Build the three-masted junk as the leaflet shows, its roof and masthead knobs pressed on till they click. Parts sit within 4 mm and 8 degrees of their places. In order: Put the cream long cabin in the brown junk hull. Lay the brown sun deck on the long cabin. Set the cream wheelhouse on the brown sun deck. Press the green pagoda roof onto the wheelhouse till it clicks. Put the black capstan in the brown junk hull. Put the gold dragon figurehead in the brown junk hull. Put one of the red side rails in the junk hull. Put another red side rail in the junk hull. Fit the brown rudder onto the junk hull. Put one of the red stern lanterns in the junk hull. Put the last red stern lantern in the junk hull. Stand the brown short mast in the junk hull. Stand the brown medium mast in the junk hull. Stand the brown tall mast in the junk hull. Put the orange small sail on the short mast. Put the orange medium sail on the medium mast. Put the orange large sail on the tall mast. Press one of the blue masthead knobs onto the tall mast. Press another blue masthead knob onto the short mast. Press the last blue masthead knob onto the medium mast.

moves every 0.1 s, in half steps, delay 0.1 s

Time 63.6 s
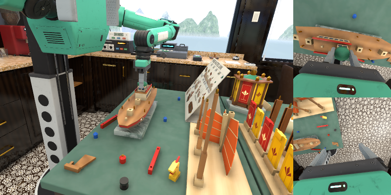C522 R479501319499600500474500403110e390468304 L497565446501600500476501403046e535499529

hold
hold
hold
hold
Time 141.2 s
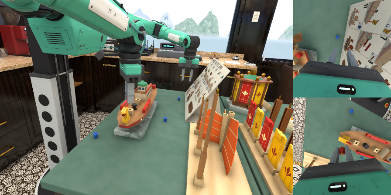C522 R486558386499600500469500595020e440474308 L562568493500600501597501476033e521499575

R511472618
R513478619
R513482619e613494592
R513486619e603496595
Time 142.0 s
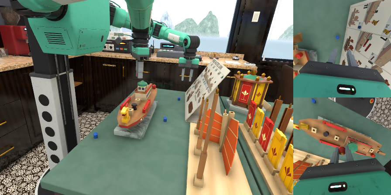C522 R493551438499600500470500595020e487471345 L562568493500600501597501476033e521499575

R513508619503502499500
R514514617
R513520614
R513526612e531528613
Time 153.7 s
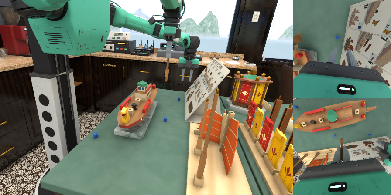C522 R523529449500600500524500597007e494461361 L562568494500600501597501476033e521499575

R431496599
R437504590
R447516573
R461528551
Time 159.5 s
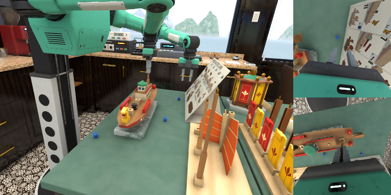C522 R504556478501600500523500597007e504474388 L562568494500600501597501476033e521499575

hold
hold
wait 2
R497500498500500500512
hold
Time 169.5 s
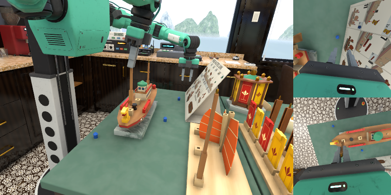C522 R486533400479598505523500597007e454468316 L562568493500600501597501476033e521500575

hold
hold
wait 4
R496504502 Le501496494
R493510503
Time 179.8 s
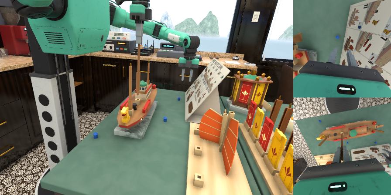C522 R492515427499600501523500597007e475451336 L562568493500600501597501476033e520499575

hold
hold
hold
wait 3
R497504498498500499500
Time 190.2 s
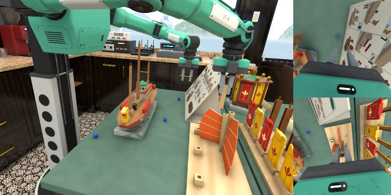C522 R573553401500600499597500474015e494475356 L562568494500600501597501476033e520499575

R407430539
R404438541500498500500e476456471
R403442543e477456476
R402444547501498503500e480460483
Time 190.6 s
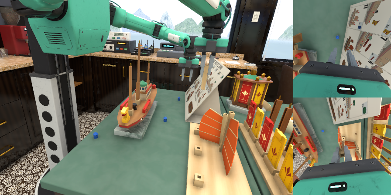C522 R554537410500600499597499475015e487464347 L562568493500600501597501476033e520499575

R405448554e487464494
R408450560e493468503
R415454572502498501500e502470515
R420456582e513472532
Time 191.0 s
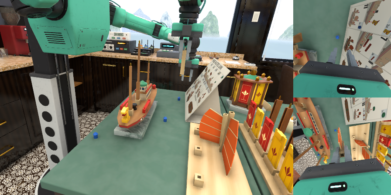C522 R535526421500600499597500475015e483455345 L562568493500600501597501476033e520499575

R429460590e521470549
R439462598e527470562
R447468604502498501500e532474574
R454470608
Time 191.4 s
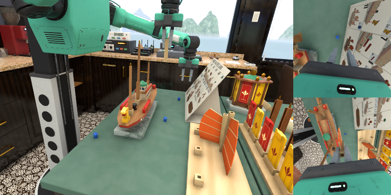C522 R520517440500600500597500476015e487447354 L562568493500600501597501476033e520499575

R458476608
R459480607
R460486598e523488588
R460494586501498498500e517488579
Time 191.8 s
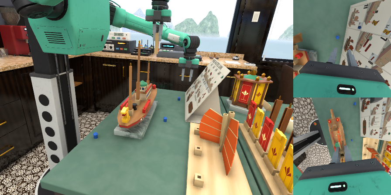C522 R511512464499600500597501477015e494443373 L562568494500600501597501476033e520499575

R464506565e513498562
R471516543e511508542
R482520522502500501500e508512521
R491516506
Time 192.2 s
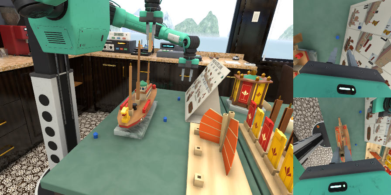C522 R504513479500600500597500478015e497441387 L562568494500600501597501476033e520499575

R497508498
R497502498
hold
hold
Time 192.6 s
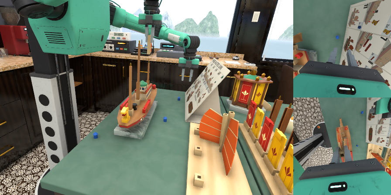C522 R504516480499600501597501478015e497442388 L562568493500600501597501476033e520499575

hold
hold
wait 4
R498506496
R499514494
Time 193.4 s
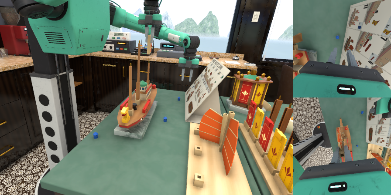C522 R504516480499600501597501478015e497442388 L562568494500600501597501476033e520499575

R500522493
R503526492
R503524492
R501520491
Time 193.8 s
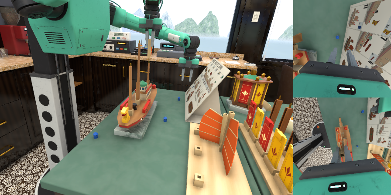C522 R504521479499600501597501478015e498445388 L562568494500600501597501476033e520499575

R500516493
R498514496
R497512498
R497514501
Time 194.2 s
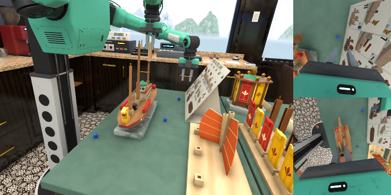C522 R505525478499600501597501478015e499447387 L562568493500600501597501476033e520499575

R497514501
R498514499
R497520498
R497530498e505512508
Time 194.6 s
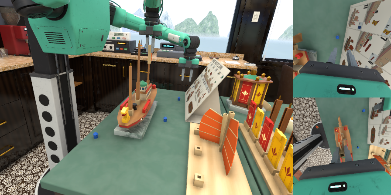C522 R505528478499600501597501478015e500449388 L562568494500600501597501476033e520499575

R497538498
R497542501
R496546500
R498548499498502499500
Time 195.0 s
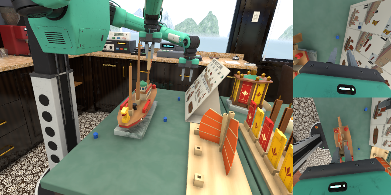C522 R504537478499600501597501478015e501453389 L562568494500600501597501476033e520499575

R497546498
R497544498
R498536499
R498528499e503514502
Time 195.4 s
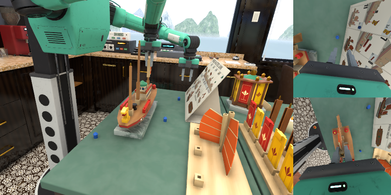C522 R504548478499600500597501477015e502459391 L562568494500600501597501476033e520499575

R497518498e502506501
R497510498
R498504499
hold
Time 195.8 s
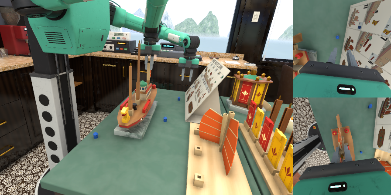C522 R504551478499600500597500477015e503460392 L562568494500600501597501476033e520499575

hold
hold
hold
R498500499
R498498499501500498511
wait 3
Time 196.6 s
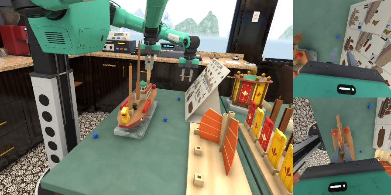C522 R504551478499600500597501477015e503461392 L562568494500600501597501476033e520499575

hold
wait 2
R497498498
hold
hold
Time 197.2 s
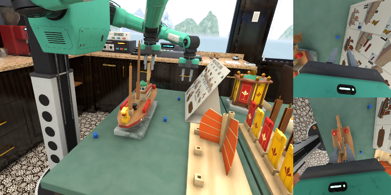C522 R504551478500600500597500477026e503461392 L562568494500600501597501476033e520499575

R497488498 L498486499
R497474498 L498474496500500500497
R497454498 L497460489500496500500
R498440496 L498450477498492499500
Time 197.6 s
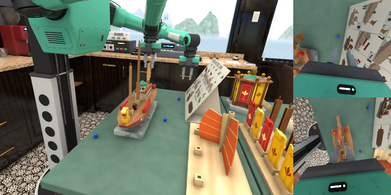C522 R504547478500600500597500477026e503459391 L562565493500600501597501477030e521498575

R500448481 L501450449496486500500
R503464462e488478462 L502458421496480500500
R507484432e484484438 L506466395494474501500
R513496407 L508472382493468500500
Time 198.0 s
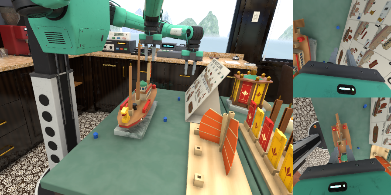C522 R505538473500600500597500477026e500453386 L563555481500600498599500489030e525496569

R515508389 L506478377491464499500
R515516382 L507482375489462498500
R516522380e460512397 L509486376490460496500
R516526380e454512400 L508490378489458495500
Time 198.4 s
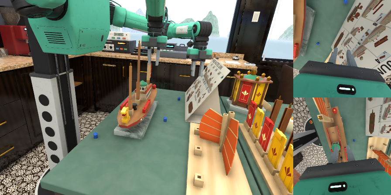C522 R509540449500600500597500477026e495454365 L565552454501600492599500516030e532498549

R516528380e449514404 L508494378489456495500
R516528380 L508496378490456494500
R518528381 L511498377490458494500
R516530383 L512502378491460492500
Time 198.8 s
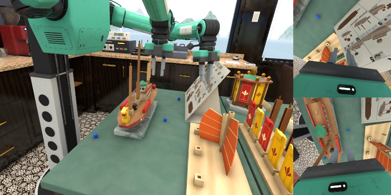C522 R513547423500600500597500477026e483457344 L567551428509599486588499547030e535499527

R516532383e440520430 L512506378491460492500
R518532384e440520437 L510508381491462492500
R517532386e444522446 L510514386494466491500
R517534386e445522452 L510520393494470491500
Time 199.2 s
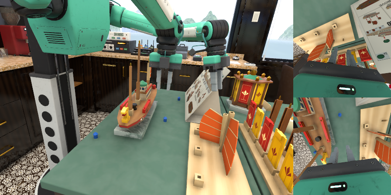C522 R517554397500600501597500477026e470462328 L570553401517597484571499570030e533500502

R517534386e448524458 L508524411495474492500
R517534386e451528462 L506528433497482493500
R517532393e456526468 L505530461496488495500
R516530402e465522476 L502528485498494496500
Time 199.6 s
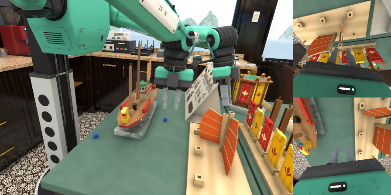C522 R521562372500600501597500477026e457467318 L571558382524596485558498581030e525500479

R512526420e476514485 L502524501499498497500
R510520438 L501518503
R507512459
R503506473 L498500503
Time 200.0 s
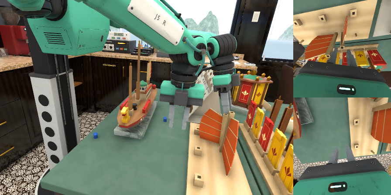C522 R524568355500600500597500477026e451470314 L572563381525596485556498583030e523503476

hold
R498498499
hold
hold
hold
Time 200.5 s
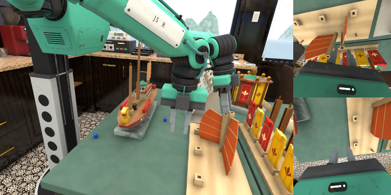C522 R524569352500600500597500477026e450471313 L572564381525596485557498582030e523503476

R500498504
R500498507 L497496505
hold
R500496504 L499496506
hold
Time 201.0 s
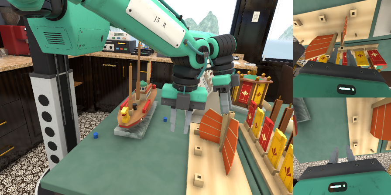C522 R524569353500600500597500477026e450471313 L572563382525596485557498582030e523503476

hold
L497506501
L497518501499500502500
L497536501
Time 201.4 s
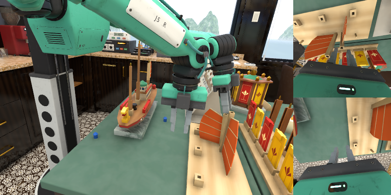C522 R524568353500600500597500477026e450471313 L572564382525596485557498582030e523503476

L496548502
L496548502
L498536503
L498524503
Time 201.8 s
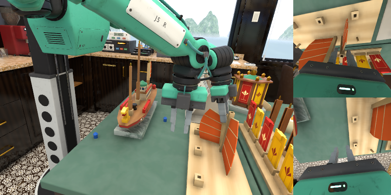C522 R524568353500600500597500477026e450471313 L572573381524596485557498582030e520507474

L498514503
L498504503
hold
L498498503500500500470
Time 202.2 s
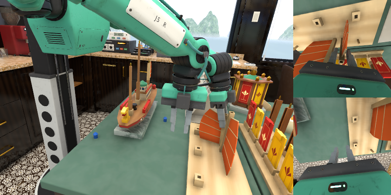C522 R524568353500600500597500477026e450471313 L572578381524596485557498582030e519509473

hold
hold
hold
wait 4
L498488503
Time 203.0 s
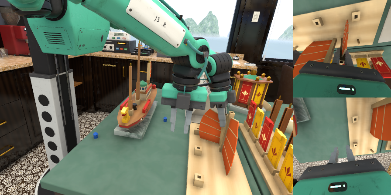C522 R524568353500600500597500477026e451471313 L572578381524596485557498582015e519509473

L498476503
L498464503
L498458503
L495448504500502500500
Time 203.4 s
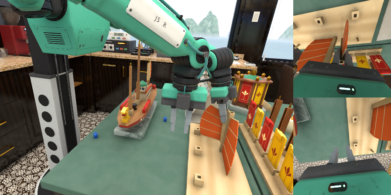C522 R524568353500600500597500477026e451471313 L572572381525596485557498582015e520507474

L492436505500506500500
L485416505501514503500
L472400506501522503500
L457392513501528503500
